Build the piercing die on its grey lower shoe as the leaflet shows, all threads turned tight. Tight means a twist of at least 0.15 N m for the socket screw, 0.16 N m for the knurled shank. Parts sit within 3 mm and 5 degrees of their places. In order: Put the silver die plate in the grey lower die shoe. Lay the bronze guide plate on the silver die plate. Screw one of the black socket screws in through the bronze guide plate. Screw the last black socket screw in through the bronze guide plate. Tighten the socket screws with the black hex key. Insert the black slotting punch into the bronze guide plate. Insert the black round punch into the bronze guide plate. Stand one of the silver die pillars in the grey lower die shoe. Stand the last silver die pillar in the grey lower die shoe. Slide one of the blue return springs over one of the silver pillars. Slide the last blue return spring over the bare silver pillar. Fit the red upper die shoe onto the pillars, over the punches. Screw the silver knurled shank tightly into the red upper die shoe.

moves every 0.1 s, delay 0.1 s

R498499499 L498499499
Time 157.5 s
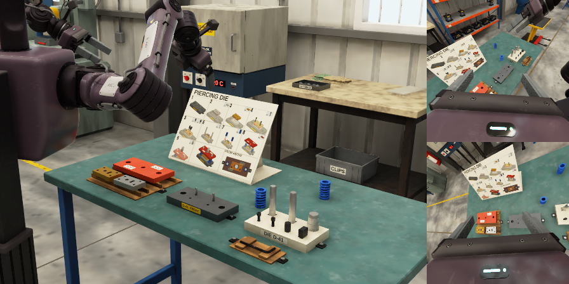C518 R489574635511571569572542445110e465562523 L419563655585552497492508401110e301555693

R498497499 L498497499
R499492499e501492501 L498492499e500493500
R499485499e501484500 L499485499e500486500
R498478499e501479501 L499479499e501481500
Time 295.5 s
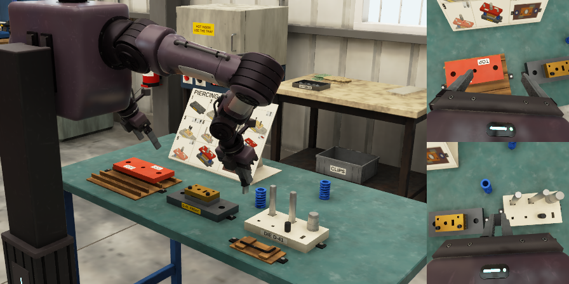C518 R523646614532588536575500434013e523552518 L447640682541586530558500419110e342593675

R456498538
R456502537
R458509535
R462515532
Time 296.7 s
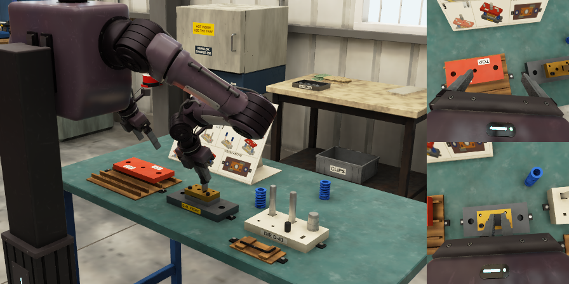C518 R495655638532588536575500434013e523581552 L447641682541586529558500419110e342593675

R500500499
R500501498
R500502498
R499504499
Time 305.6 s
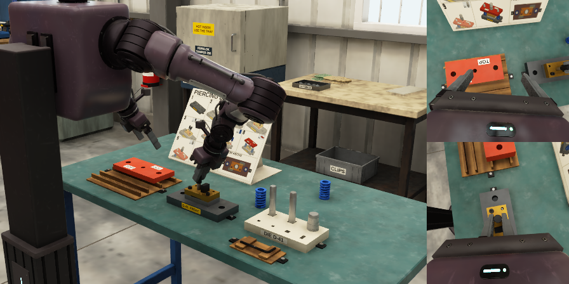C518 R489657642466587536573500568017e528571549 L447641682541586530558500419110e342593675

R499505499
R500504500
R500504500
R499504499
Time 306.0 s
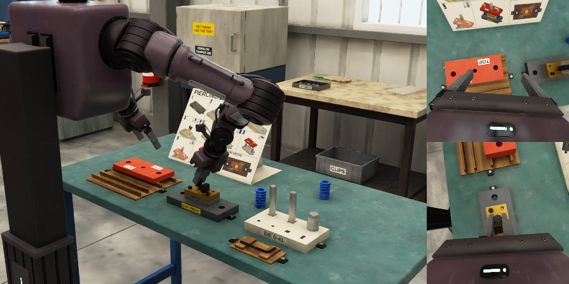C518 R489660642466587536573500568017e528572549 L447641682541586530558500419110e342593675

R499505499
R499505500
R499504500
R499502499
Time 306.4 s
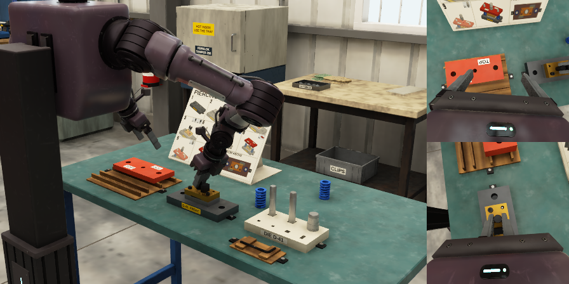C518 R489662642466587536573500568017e527573549 L447641682541586530558500419110e342593675

R499501499
hold
hold
R499500500500500500514
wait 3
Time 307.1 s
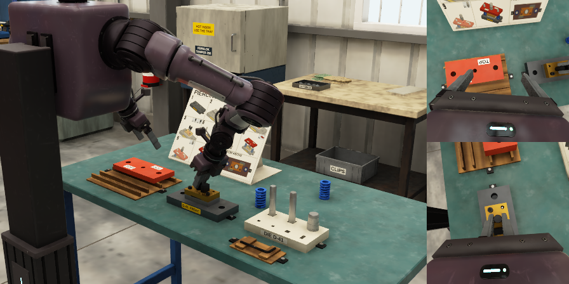C518 R489663642466587536573500568017e527573550 L447641682541586530558500419110e342593675

hold
R499500499
R499496499
R500486499500501500500
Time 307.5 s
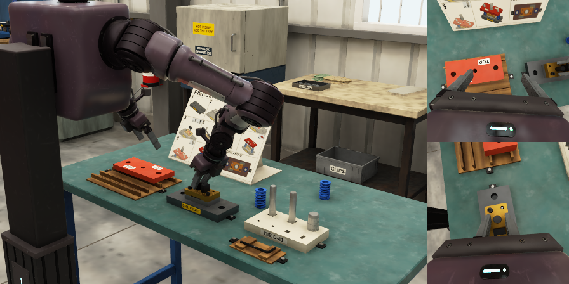C518 R489663642466587536573500568031e527573550 L447641682541586529558500419110e342593675

R505475497500506500500
R518467491501515500500
R532464485501525500500
R544472478501534500500
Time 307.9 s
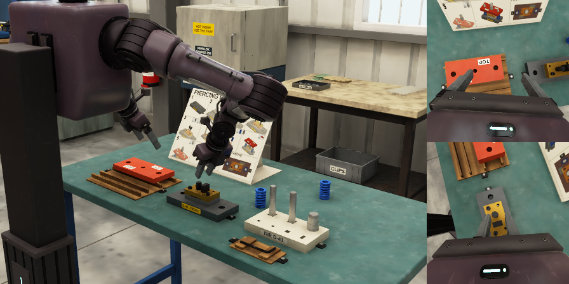C518 R497649639475586543586500550031e528565539 L447641682541586529558500419110e342593675

R551481474501540500500
R554488473501542500500
R555492472501543500500
R556496471501543499500
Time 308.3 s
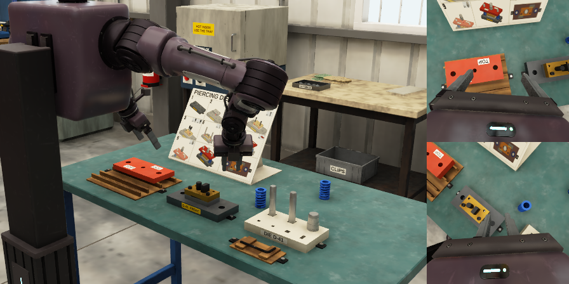C518 R518644629501586551600500498031e526557525 L447640681541586530558500419110e342593675

R554500471501541499500
R552507471501536500500
R544515474501528500500
R525521484500517499500
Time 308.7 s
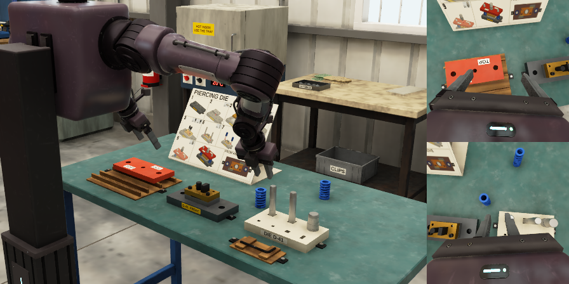C518 R542645616530585543582500443031e523551518 L447641682541586530558500419110e342593675

R508524494500508499500
R500522499
R498517500500500500500
R498508500
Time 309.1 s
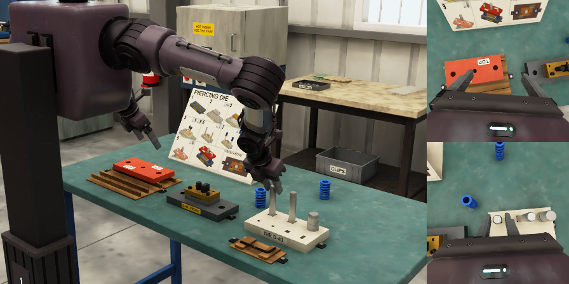C518 R546655613535585540575500434031e523555519 L447641682541586530558500419110e342593675

R498502499
hold
hold
R499499500500500500469
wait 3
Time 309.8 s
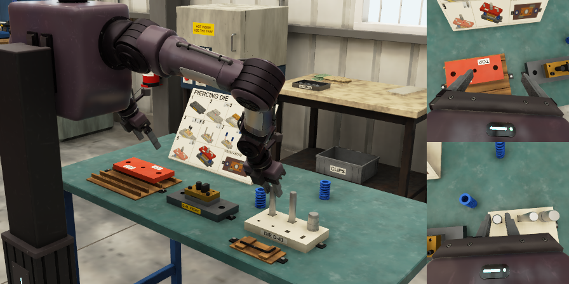C518 R546657613534585540575500434031e523556520 L447641682541586530558500419110e342593675

hold
hold
R498496500
R498486500
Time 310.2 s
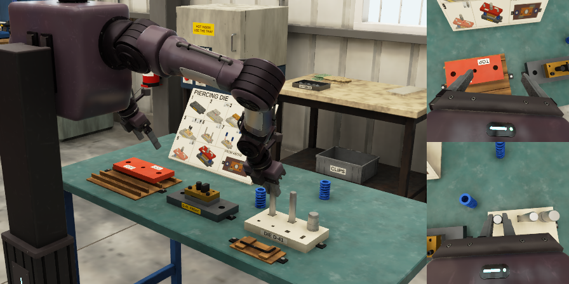C518 R546657613535585540575500434019e523556520 L447641682541586530558500419110e342593675

R496473502500499500500
R488463506500497499500
R475461514501495500500
R462466522500492500500
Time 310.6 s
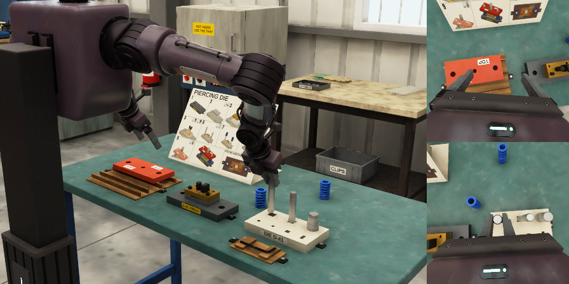C518 R544647615534585540577500436019e523552518 L447640682541586530558500419110e342593675

R452473529500490500500e508509516
R448479532500488500500e510515525
R446483532500487500500e511520530
R445486531500487500500e510524536
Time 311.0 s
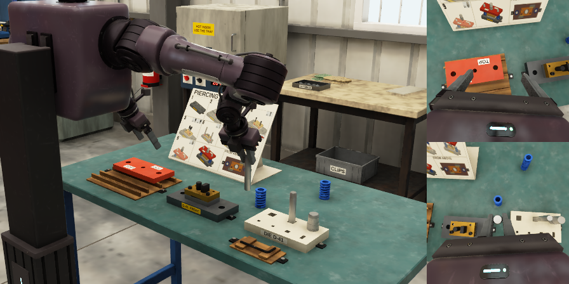C518 R525635626527585545585500448019e526554524 L447641682541586530558500419110e342593675

R445486532501487500500e509524542
R444489532501486500500e506525548
R445494531500486500500e503525553
R446504531500487500500e497526553
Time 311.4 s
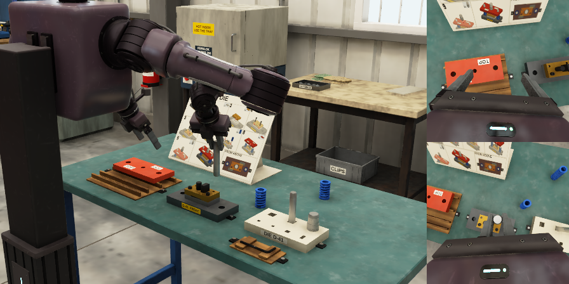C518 R501630640518585550594500466019e529565542 L447641682541586530558500419110e342593675

R450517529500488500500e492526544
R460534521500490500500e489523525
R473543513501492500500
R487538504501494500500
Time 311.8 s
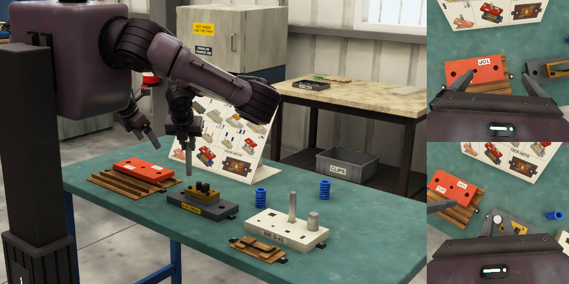C518 R478640654508585552599499485019e525578561 L447641682541586529558500419110e342593675

R497527499
R501513498500499501500
R501503498
hold
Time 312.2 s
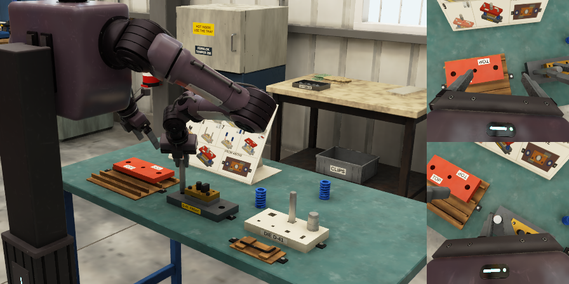C518 R476650654506585552599500490019e524580560 L447641682541586530558500419110e342592675

hold
hold
hold
R501499498
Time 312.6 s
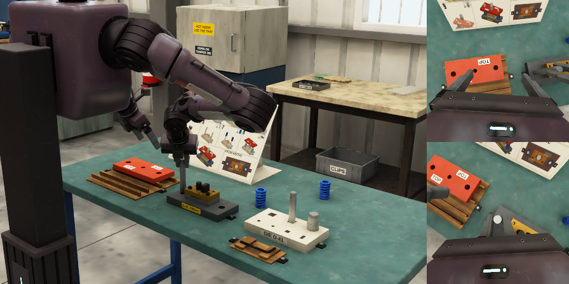C518 R476650654505585552599500490019e524579559 L447641682541586529558500419110e342593675

hold
R500499498
hold
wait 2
R499499499
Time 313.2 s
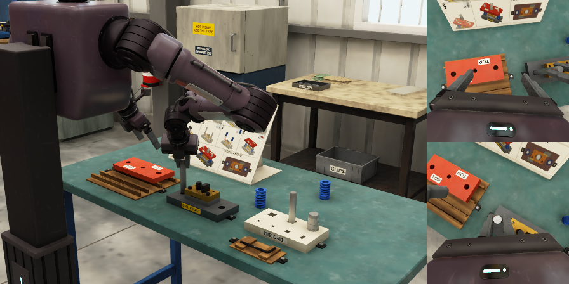C518 R477651654505585552599500489019e525579559 L447641682541586529558500419110e342593675

R499500499501500499500
R499502499
R499503498
R499504498
R499504499
